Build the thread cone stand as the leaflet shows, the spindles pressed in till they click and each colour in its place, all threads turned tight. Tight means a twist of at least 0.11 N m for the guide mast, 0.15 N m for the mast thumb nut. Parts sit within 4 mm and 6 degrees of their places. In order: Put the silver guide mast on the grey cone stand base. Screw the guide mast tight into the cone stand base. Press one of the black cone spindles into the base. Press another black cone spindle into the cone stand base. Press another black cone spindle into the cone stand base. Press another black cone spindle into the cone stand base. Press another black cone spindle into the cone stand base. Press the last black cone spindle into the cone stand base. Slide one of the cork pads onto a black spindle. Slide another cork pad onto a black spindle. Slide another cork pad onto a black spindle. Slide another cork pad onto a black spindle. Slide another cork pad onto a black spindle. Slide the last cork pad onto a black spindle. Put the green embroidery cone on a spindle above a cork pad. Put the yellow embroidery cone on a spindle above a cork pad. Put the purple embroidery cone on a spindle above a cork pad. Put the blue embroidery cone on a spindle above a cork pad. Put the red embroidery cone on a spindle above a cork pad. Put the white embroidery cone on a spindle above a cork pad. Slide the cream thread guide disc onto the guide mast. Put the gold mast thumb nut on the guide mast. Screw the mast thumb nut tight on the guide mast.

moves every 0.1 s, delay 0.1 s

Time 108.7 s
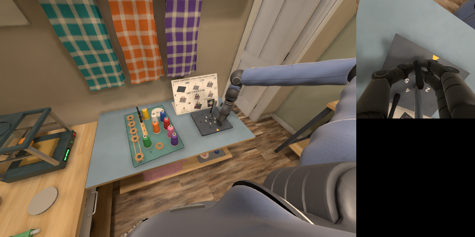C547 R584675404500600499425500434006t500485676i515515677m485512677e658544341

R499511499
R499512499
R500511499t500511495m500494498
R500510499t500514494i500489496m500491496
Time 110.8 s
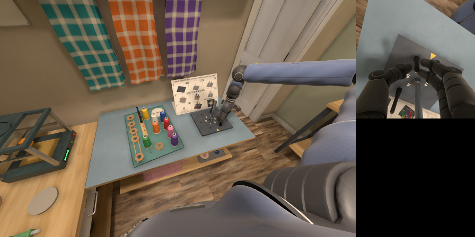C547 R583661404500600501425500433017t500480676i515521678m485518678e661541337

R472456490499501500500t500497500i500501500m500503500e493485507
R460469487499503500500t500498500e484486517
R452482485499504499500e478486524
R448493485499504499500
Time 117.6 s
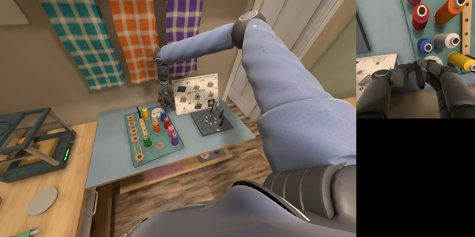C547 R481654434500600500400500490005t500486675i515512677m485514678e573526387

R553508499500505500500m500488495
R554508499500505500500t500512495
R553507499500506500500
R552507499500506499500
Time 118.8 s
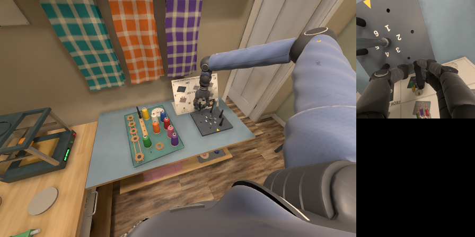C547 R548666434499600500401499513005t500486675i515512677m485514678e624535369

hold
hold
hold
R500510496
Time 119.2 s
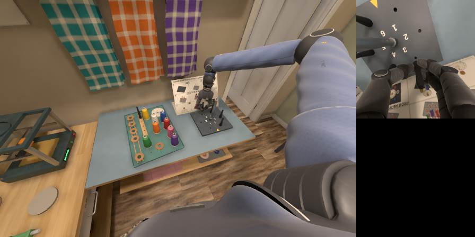C547 R551666434500600500401500514005t500486675i515512677m485514678e625535369

R501521494
R501521495
R499514497
R499511498
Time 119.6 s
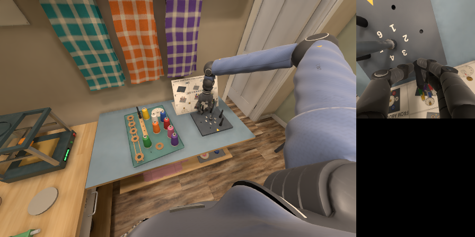C547 R551675433500600500401500514005t500486675i515512677m485514678e624539370

R500511498
R501511499
R500511499e498507502
R501511499t500514494i500492497m500487494e498506502
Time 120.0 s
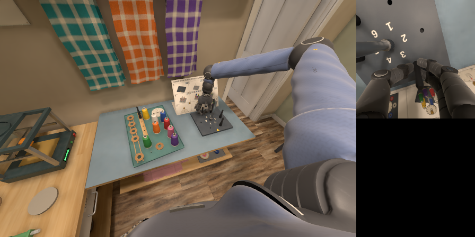C547 R551678433500600500401500514005t500485675i515512676m485514677e624541371

R501508499t500518492i500489496m500487495e497503502
R501502499t500521490i500486494m500484494
R500496499t500523489i500485493m500483493
R500495499i500484493m500482492
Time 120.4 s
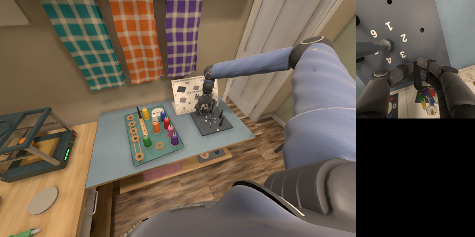C547 R552678434500600500401500514005t500485675i515512676m485514677e624540371

hold
Rt500521490i500484493m500482493
hold
Rt500515493i500489495m500487495
Rt500505498i500496498m500495498
R499495499t500499500i500501500m500501500
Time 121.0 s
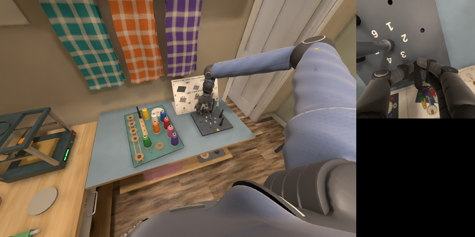C547 R551677433500600500401500514005t500486675i515513677m485514677e624540370

R499494499t500498500i500502500m500502500
R499491499t500497500i500504500m500503500
R500477498t500497500m500503500
R500462498i500503500
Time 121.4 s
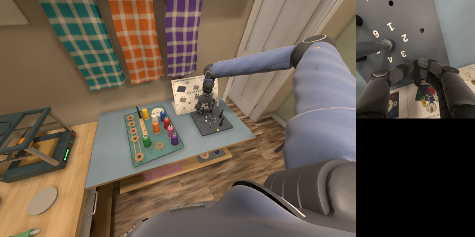C547 R551675433500600500401500514011t500482676i515516677m485517678e625538369

R499451498t500497500i500504500m500503500e507479493
R497447498t500497500i500504501e504477494
R490446499t500497501m500502500e497477498
R481450499i500502501e491480502
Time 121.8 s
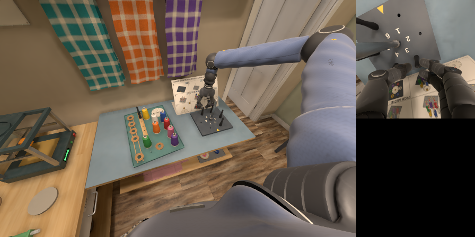C547 R550651433500600501401499514019t500478676i515520678m485520678e628528366

R467460500499499500500e478482510
R455472500499497500500t500499500i500502500m500501500e468486516
R447484500500496499500e461491520
R445494500500495499500i500501500e458496521
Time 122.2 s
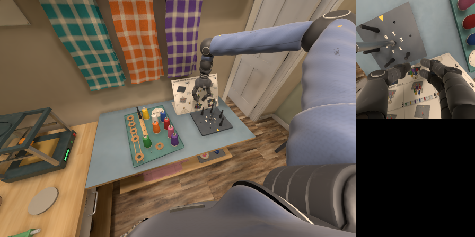C547 R532639434500600500401500510022t500477677i515522678m485521678e616521372

R445501500500495500500e457500521
R446504500500495500500e456503520
R446506500500494500500e456504518
R445506499500494501500e454506517
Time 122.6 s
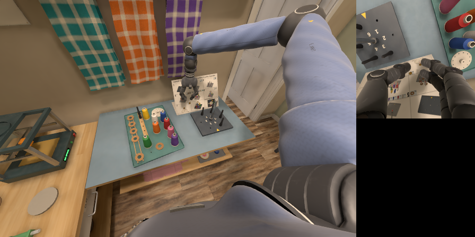C547 R509641434500600500400500502022t500477676i515522678m485521678e596521380

R445505499500495501500e455506515
R446505500501495500500e454505513
R446506500501495500500e452507512
R446506500501495501500e451507510
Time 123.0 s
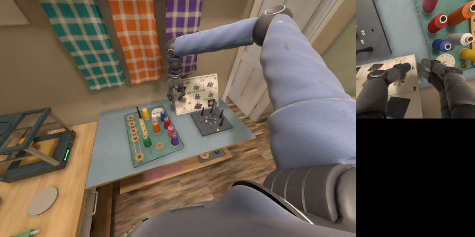C547 R489644435500600500400500495022t500477676i515522678m485521678e576522386

R445506500501494501500
R446505499500494500500
R446506499500495500500
R446506500501495501500
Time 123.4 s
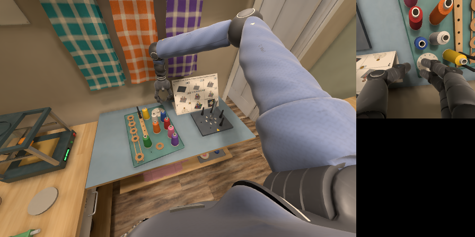C547 R465647435501600499401500487022t500477676i515522678m485522678e554525389

R446505500501495501500e447509500
R447505500501495500500e444508497
R445505500501495500500e442512495
R445506499501495501500e443514493
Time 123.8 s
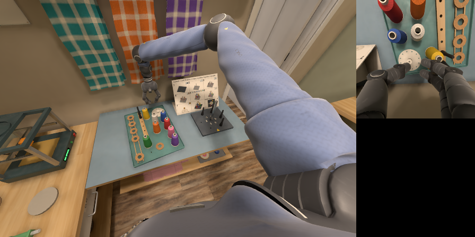C547 R442650436501600499402500479022t500477676i515522678m485522678e530529388

R445507499501494501500e443515490
R449509500501495500500e443517487
R460511500501497500500e453519488
R473513499e468517491
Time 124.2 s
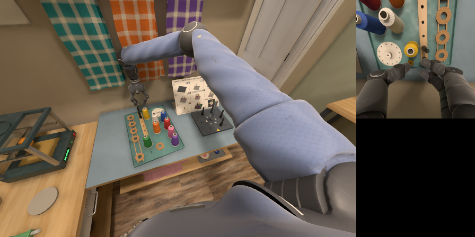C547 R418655437501600499404500472022t500477676i515522678m485522678e507534383

R487509499501499501500
hold
hold
hold
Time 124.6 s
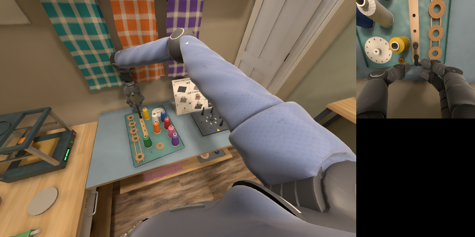C547 R415658437500600499404500471022t500477676i515522678m485522678e504536382

R499499498
hold
hold
hold
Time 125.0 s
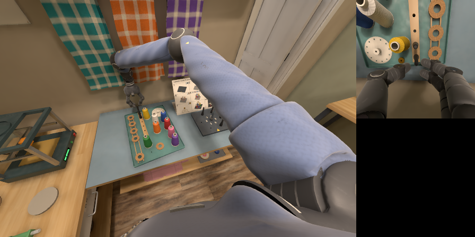C547 R415658437500600500404500471022t500477676i515522678m485522678e504536382

hold
hold
hold
hold
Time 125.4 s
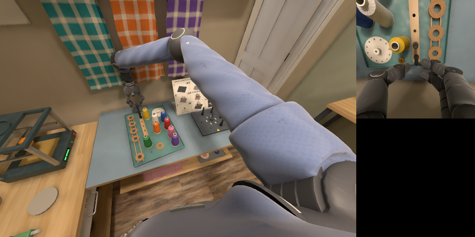C547 R415658437500600500404500471022t500477676i515522678m485522678e504536382

hold
hold
hold
hold
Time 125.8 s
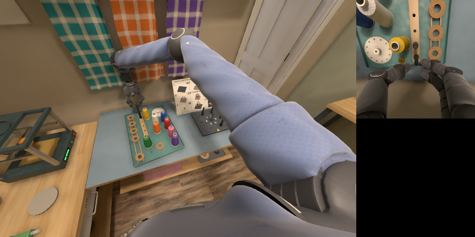C547 R415658437500600500404500471022t500477676i515522678m485522678e504536382

hold
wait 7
R500514499
R501530499
R500539499
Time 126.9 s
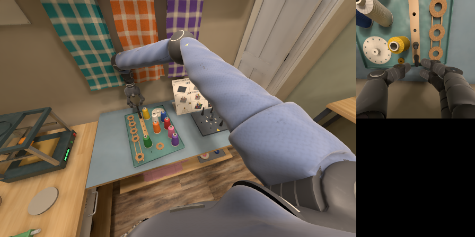C547 R415665437500600499404500471022t500477676i515522678m485522678e503541382

R500537500
R500530498
R500521498
R499509498
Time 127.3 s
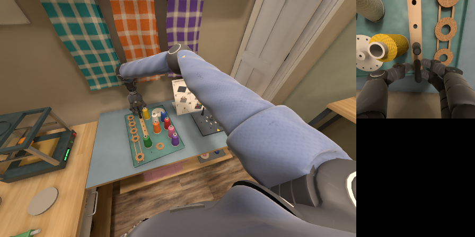C547 R415678437500600499404500471022t500477676i515522678m485522678e501550382

hold
hold
Rt500504500i500496500m500497500
R500500499t500505500i500495500m500496500
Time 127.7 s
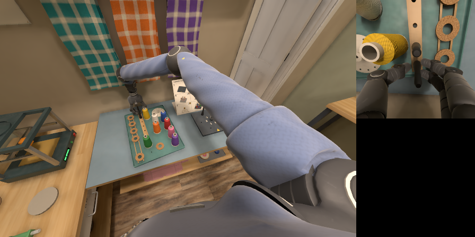C547 R415679437500600500404500471019t500479676i515520678m485520678e501551382

Rt500505500i500495500m500496500
Rt500505500i500495500m500496500
Rt500504500i500496500m500496500
Rt500504499i500497499m500497499
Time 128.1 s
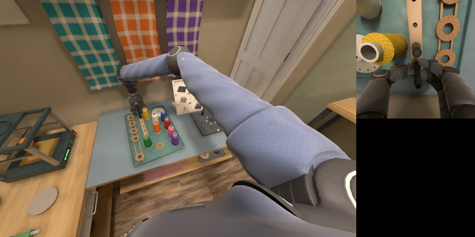C547 R415679437500600500404500471010t500483677i515516678m485516678e501551382

Rt500511495i500492496m500492497
Rt500515493i500489495m500489496
R500495498t500513494i500491496m500491496
R500481497i500490497m500489496e498489499
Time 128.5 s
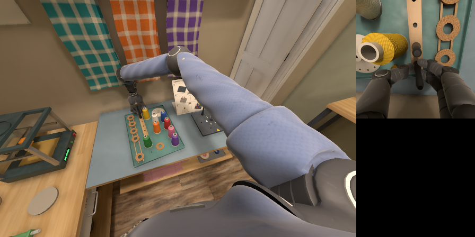C547 R415679437500600500404500471006t500486675i515514677m485515677e502551382

R500464497t500512495
R501451493500501500500t500513495
R503448489500502500500t500515493i500489496m500487495
R506448486500503499500t500516492i500488495
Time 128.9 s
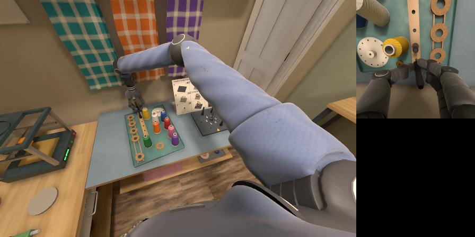C547 R416657434499600501404499473005t500486676i515513677m485515677e507537383

R509449483499504499500t500516493e512468500
R517454482499504499500t500515494i500489496
R528461481499504500500e532467503
R539474482499504500500e540470503
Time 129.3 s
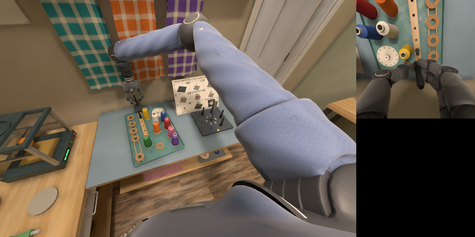C547 R423641428499600501403500478005t500486676i515513677m485515677e520522385

R547485483499504499500t500513494i500490496m500488495e545482505
R551497484499504499500t500512495i500491497m500489496e548493506
R552504487499504500500t500511495i500492497m500490496
R551509488498503500500
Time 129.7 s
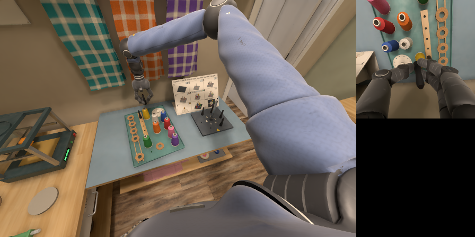C547 R444638422499600501401499484005t500486676i515513677m485515677e542516387

R551510489499504499500
R551512488499504499500t500510495e545506501
R550511488499504499500
R550510488499504499500t500510496i500493497m500491497
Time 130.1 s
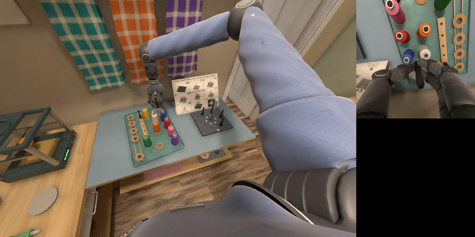C547 R466643417500600500401500489006t500486676i515513677m485515677e563517387

R551511489499504500500t500512495i500492497m500490496
R551512489500503500500t500513495i500491497m500489496e547508494
R551511489500503499500e545505492
R550510489500504499500t500512495e544508491
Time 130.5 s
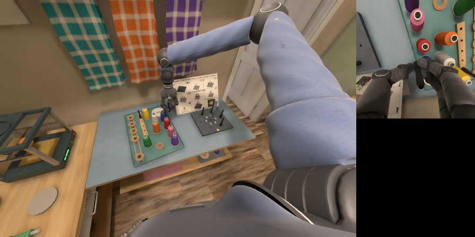C547 R488649412499600501400500494005t500486676i515513678m485515677e584520384

R550511489499504500500e546510489
R550511488499504500500e547513487
R550510488499504499500t500510496i500493497m500490497e549517485
R551511489500504499500
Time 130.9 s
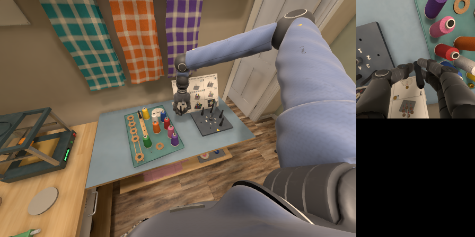C547 R510654408499600500400499501006t500486676i515513678m485515678e606525378

R550511489500504499500m500491496
R550510489500504499500t500509496m500491496
R550511488500503500500i500494498m500492497e545511476
R550511489500503500500t500508497e544509474
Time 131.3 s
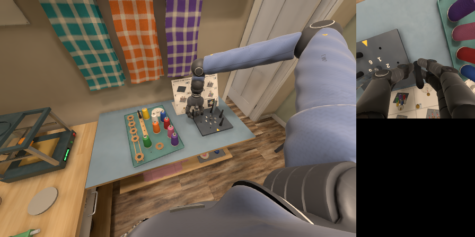C547 R533659404500600500400499506006t500486676i515513677m485515678e626530368

R550510488499504499500t500509496e541512474
R550510489500504499500e542514471
R548510490500504500500e539512470
R541509490500503500500e531510474
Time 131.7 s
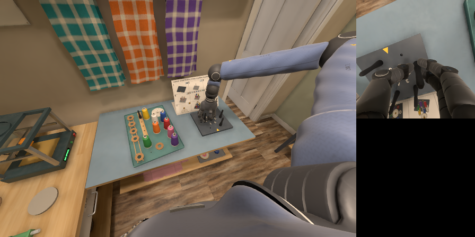C547 R554664399499600500401499512006t500486676i515513678m485515678e643535355

R530506493500502499500
R515502496
hold
R499498499
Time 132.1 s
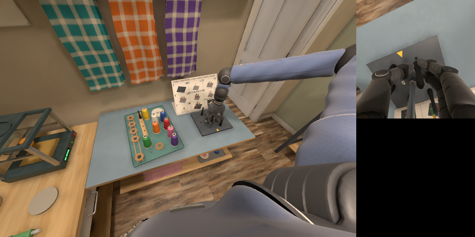C547 R562667398500600500401500514006t500486676i515513678m485515678e649537350

hold
R500500498
R500510496
R499519494
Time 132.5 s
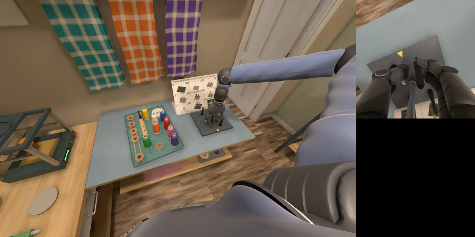C547 R563669397500600500401500514006t500486676i515513678m485515678e649538351

R499519495
R499513497
R499511498e503513499
R500511498e502516499
